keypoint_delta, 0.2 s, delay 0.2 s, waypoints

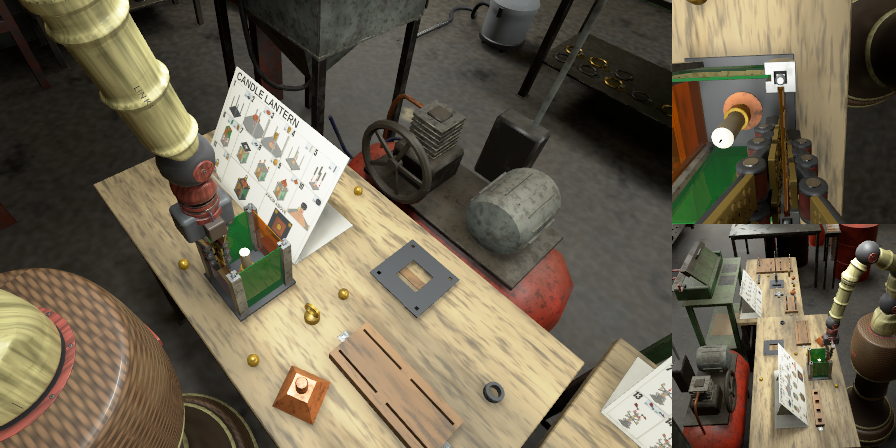R -193 710 447, 0 100 1, -75 1 -66, 2. Camera 863, 5 79 61, 100 -6 0

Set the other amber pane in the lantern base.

R501500500509501508490501490
